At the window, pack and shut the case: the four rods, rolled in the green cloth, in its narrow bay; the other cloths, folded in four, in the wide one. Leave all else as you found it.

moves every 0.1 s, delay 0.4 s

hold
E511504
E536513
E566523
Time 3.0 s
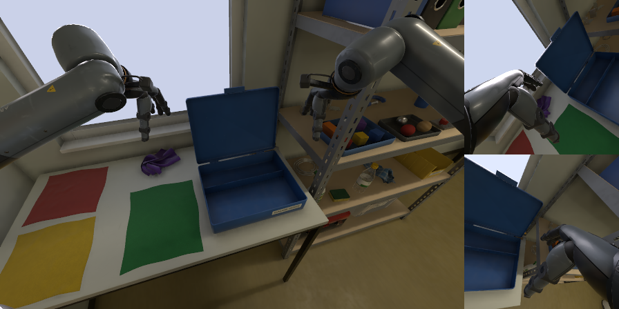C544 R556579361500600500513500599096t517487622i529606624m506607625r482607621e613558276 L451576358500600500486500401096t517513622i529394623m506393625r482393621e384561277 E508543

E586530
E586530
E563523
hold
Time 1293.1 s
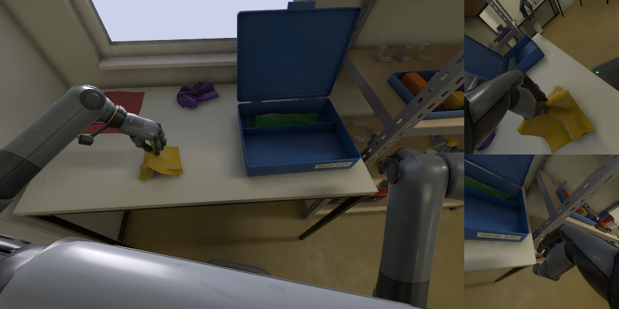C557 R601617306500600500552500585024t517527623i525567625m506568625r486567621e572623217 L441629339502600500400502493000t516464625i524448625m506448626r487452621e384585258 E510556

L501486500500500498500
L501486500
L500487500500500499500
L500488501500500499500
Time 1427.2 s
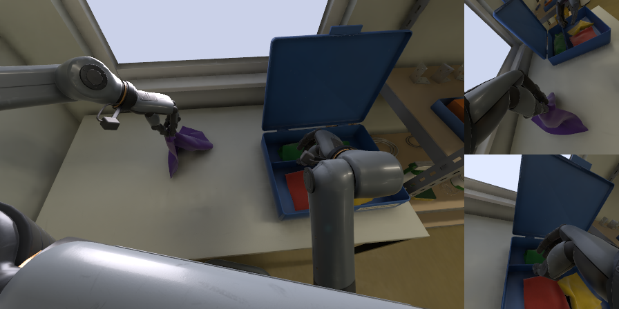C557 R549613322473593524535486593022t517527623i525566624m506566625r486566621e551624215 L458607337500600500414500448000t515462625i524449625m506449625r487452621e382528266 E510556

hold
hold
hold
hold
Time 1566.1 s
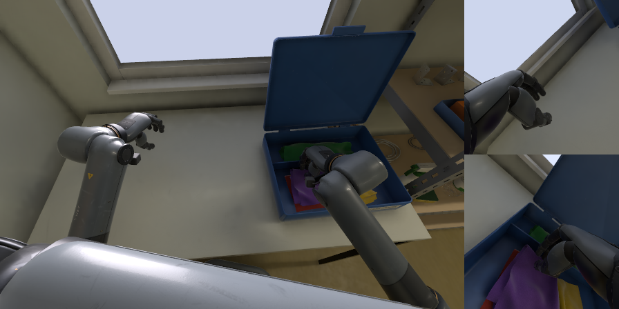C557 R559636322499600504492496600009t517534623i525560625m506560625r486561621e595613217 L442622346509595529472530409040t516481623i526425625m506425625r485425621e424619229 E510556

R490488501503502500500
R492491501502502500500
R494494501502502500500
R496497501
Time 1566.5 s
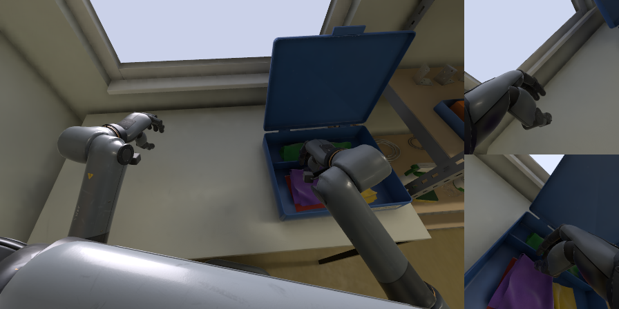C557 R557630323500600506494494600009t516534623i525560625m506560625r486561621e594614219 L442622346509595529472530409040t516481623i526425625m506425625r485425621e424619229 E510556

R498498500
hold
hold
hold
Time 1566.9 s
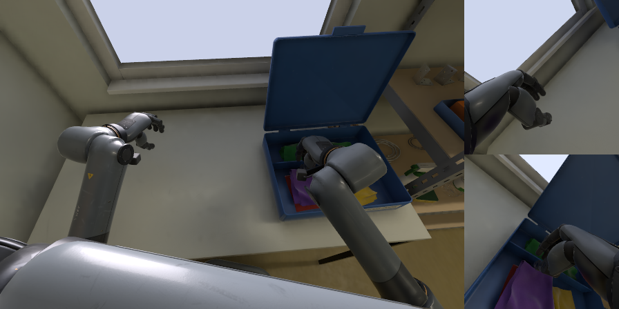C557 R553626324500599511497489599009t516534623i525560625m506560625r486561621e593615221 L442622346509595529472530409040t516481623i526425625m506425625r485425621e424619229 E510556

R503500500
R507501500499499500500
R511501500499498500500
R515501500499498500500
R517501500498498500500
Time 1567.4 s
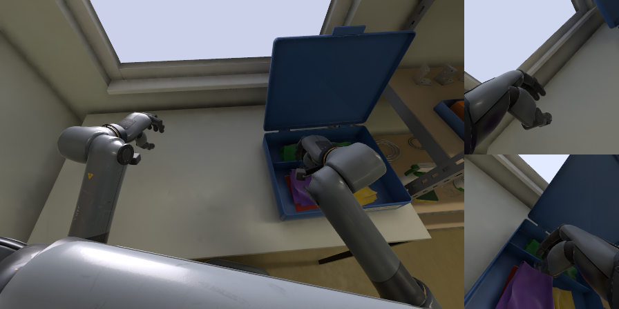C557 R553626324500599510497490599009t516534623i525560625m506560625r486561621e592616221 L442622346509595529472530409040t516481623i526425625m506425625r485425621e424619229 E510556

R519502500498498500500
R520504500498498500500
R520507500498499500500
R517510500498499500500
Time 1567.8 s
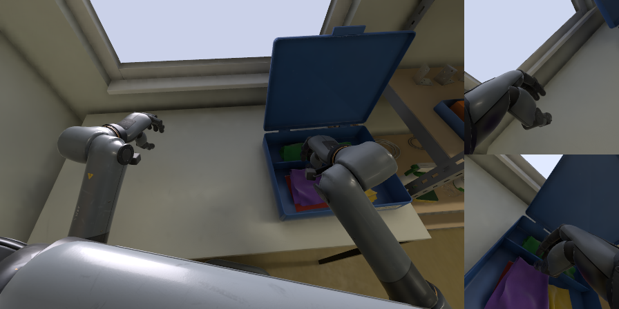C557 R558626324500600509494491599009t516534623i525560625m506560625r486561621e594614220 L442622346509595529472530409040t516481623i526425625m506425625r485425621e424619229 E510556

R513514499
R509515499499500500500
R506514500
R503511500
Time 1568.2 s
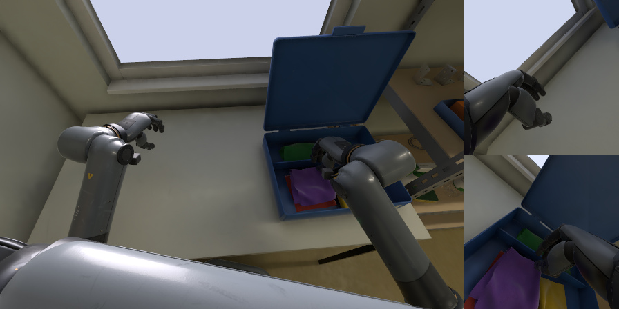C557 R566628324499600506492494600009t516534623i525560625m506560625r486561621e598612218 L442622346509595529472530409040t516481623i526425625m506425625r485425621e424619229 E510556

R501508500
hold
R500501500
R500500500499500500500
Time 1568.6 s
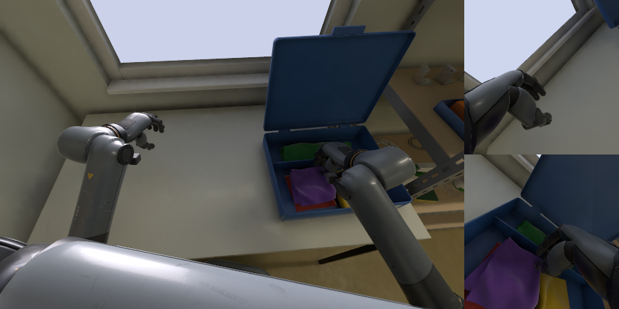C557 R570635323499600504492496600009t516534623i525560625m506560625r486561621e598611215 L442622346509595529472530409040t516481623i526425625m506425625r485425621e424619229 E510556

hold
hold
R500501500
R500502500
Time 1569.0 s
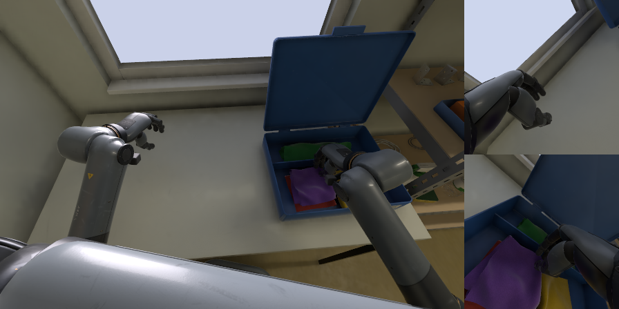C557 R570636323499600504492496600009t516534623i525560625m506560625r486561621e598611214 L442622346509595529472530409040t516481623i526425625m506425625r485425621e424619229 E510556

R500504500
R500505500
R500507499500500499500
R500507499
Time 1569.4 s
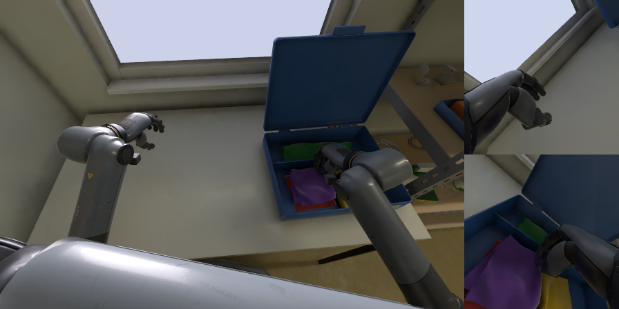C557 R570636323499600503492497600009t516534623i525560625m506560625r486561621e598611215 L442622346509595529472530409040t516481623i526425625m506425625r485425621e424619229 E510556

R500507500
R500507500
R501508500500501500500
R501508500
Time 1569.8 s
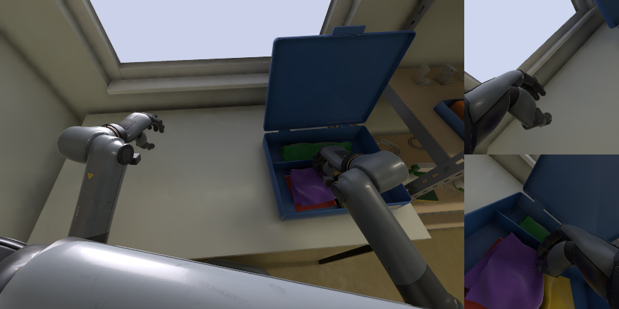C557 R570639323500600503491497600009t516534623i525560625m506560625r486561621e598611214 L442622346509595529472530409040t516481623i526425625m506425625r485425621e424619229 E510556

R500507500
R500506500
R500505500
hold
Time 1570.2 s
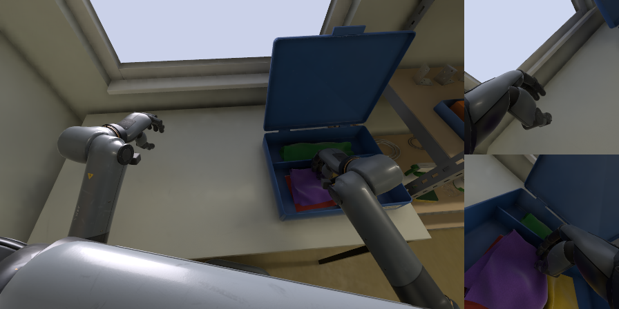C557 R570642323500600503492497600009t516534623i525560625m506560625r486561621e597612213 L442622346509595529472530409040t516481623i526425625m506425625r485425621e424619229 E510556

R500502499
Rm500500499
hold
Rm500501500
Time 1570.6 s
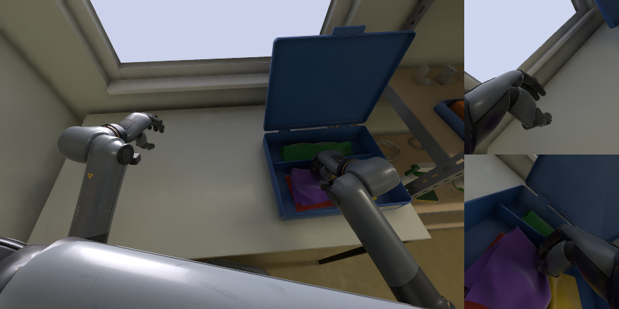C557 R570644323500600503492497600009t516534623i525560625m506560625r486561621e596612213 L442622346509595529472530409040t516481623i526425625m506425625r485425621e424619229 E510556

hold
R500501501
hold
R500502500
Rt501499500
R500502500
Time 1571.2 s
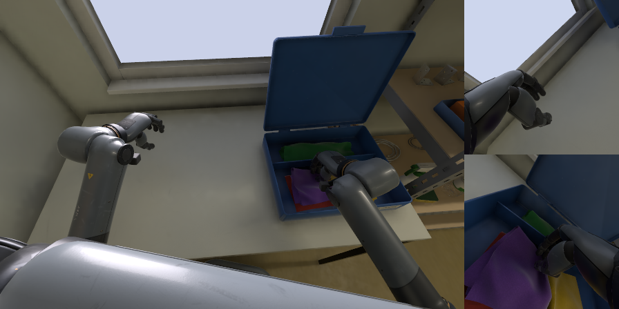C557 R570645323500600503492497600009t516534623i525560625m506560624r486561621e596612212 L442622346509595529472530409040t516481623i526425625m506425625r485425621e424619229 E510556

R500502500
hold
R499502500
R499503500
Rt500499501
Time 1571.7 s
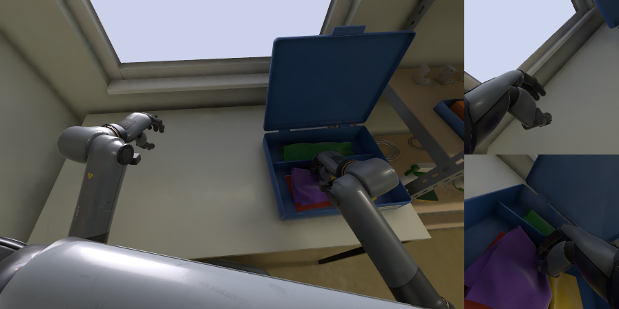C557 R570645323500600504492496600010t517534623i525560625m506560624r486561621e596612212 L442622346509595529472531409040t516481623i526425625m506425625r485425621e424619229 E510556

R500502500500500500500i500499500
Rm500501501
R500503500
hold
hold
Rt500499500
hold
Ri500501500
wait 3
R500497500
R500493499
R500488499t501499500
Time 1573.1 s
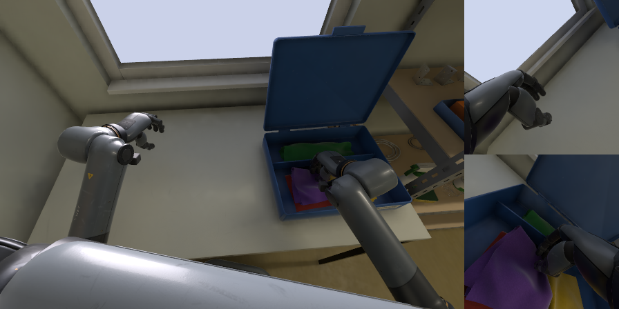C557 R570645324500600504492496600010t517533624i525560625m506560625r486561621e596612213 L442622346509595529472531409040t516481623i526425625m506425625r485425621e424619229 E510556

R499482499t500500499
R496476500t500501500
R494475500501500501500m500499499
R490475501503499501500
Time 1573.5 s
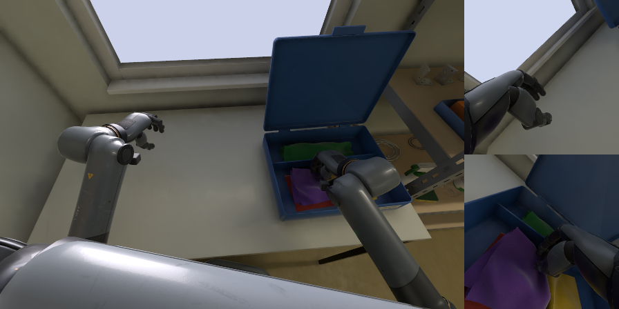C557 R570643323500600504492496600011t517533624i525560625m506561625r486561621e596612212 L442622346509595529472530409040t516481623i526425625m506425625r485425621e424619229 E510556

R486477502504500500500
R482481502503500500500
R478485501503500500500
R475488501504501501500
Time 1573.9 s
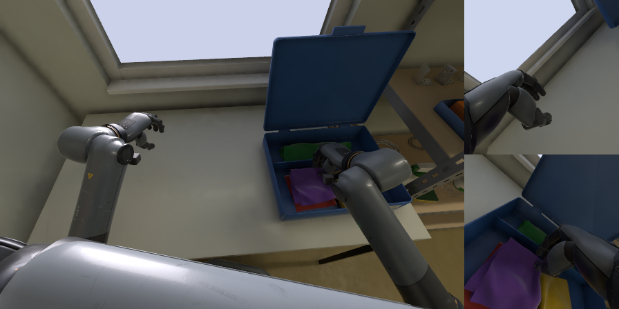C557 R568633323499600505492495600010t517533624i525560625m506560625r486561621e597612214 L442622346509595529472530409040t516481623i526425625m506425625r485425621e424619229 E510556

R475490501504502501500
R474491501503502500500
R473493501502502500500
R473495501502502500500
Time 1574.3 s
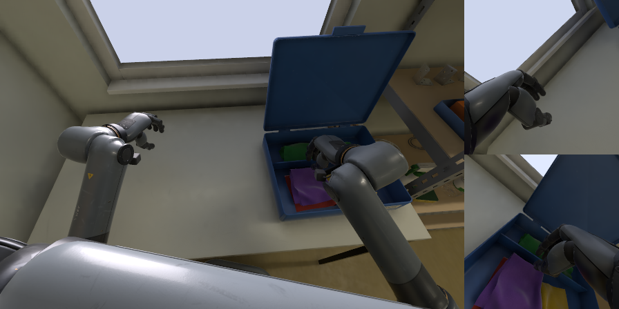C557 R560625324499599511492489599010t517534624i525560625m506560624r486561621e596613218 L442622346509595529472530409040t516481623i526425625m506425625r485425621e424619229 E510556

R473496501503503500500
R473496501503503500500
R473497500502503500500
R473498500501503500500
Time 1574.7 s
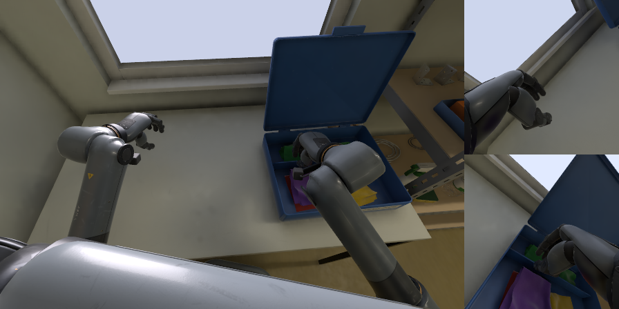C557 R549622325499599515496485599010t517534624i525560625m506560624r486561621e591616222 L442622346509595529472530409040t516481623i526425625m506425625r485425621e424619229 E510556

R473498501501503500500
R475499501501503500500
R478499500502503501500
R484500500
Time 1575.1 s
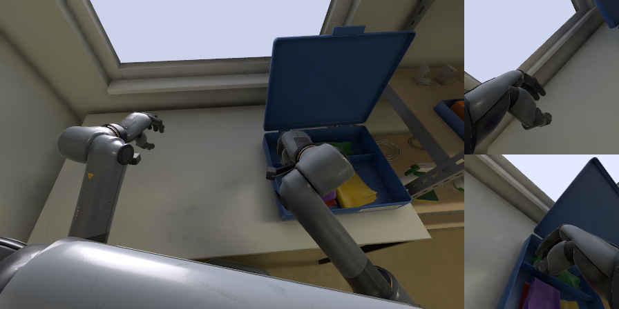C557 R537620325501598519501481598010t517534624i525560625m506560624r486561621e585619227 L442622346509595529472530409040t516481623i526425625m506425625r485425621e424619229 E510556

R489500500500501500500
hold
R498500500
hold
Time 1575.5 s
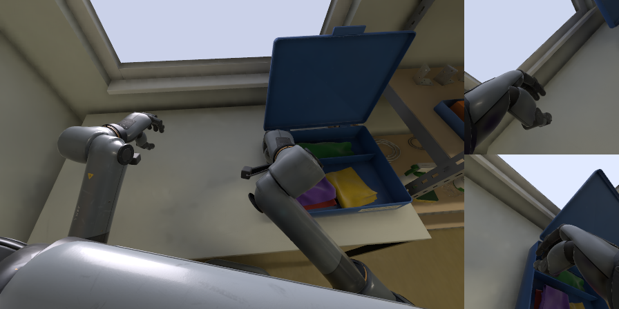C557 R527620325501598521505479598010t517534624i525560625m506560624r486561621e578621232 L442622346509595529472530409040t516481623i526425625m506425625r485425621e424619229 E510556

hold
hold
R500498500e503497501 L500498500
R500492500e503491501 L500492500e500492500
R501484500e502484500 L500484500e500484500
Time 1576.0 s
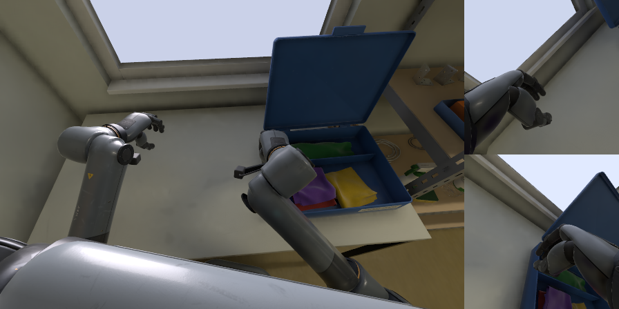C557 R525620325501598520506480598010t517534624i525560625m506560624r486561621e575622234 L442622346509595529472530409040t516481623i526425625m506425625r485425621e424619229 E510556

R501477500e500479501 L500477500e499480501
R500473500e499479503 L500473499e498479502
R499475500e499480502 L500475500e499480502
R500479500e500480500 L500479500e500480501
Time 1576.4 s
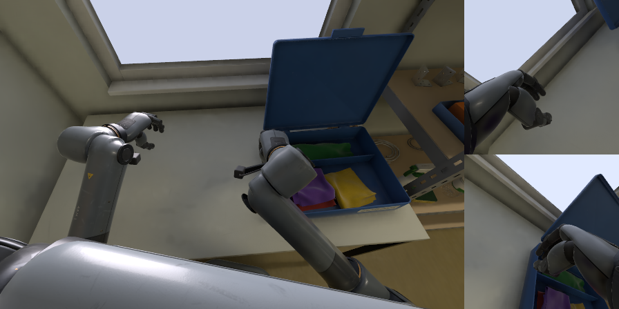C557 R525620325501598520506480598010t517534624i525560625m506560624r486561621e576622234 L442622346509595529472530409040t516481623i526425625m506425625r485425621e424620229 E510556

R500481500e500480498 L500482500e500480499
R500482500e501480498 L500482499e501480498
R500486500e502479496 L500486500e502479497
R500494500e502487496 L500494500
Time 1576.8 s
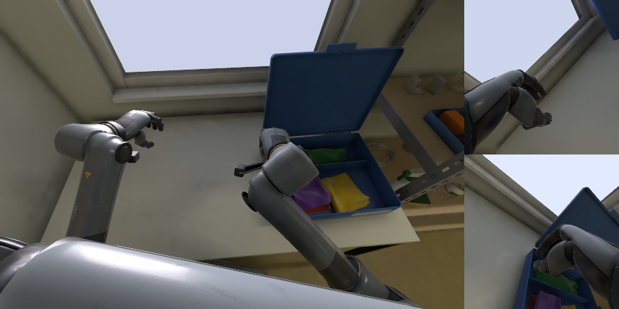C557 R525618325501598520506480598010t517534624i525560625m506560624r486561621e576623235 L442620346509595529472531409040t516481623i526425625m506425625r485425621e424620230 E510556

Re501497498 L500499500
R500500500
hold
hold
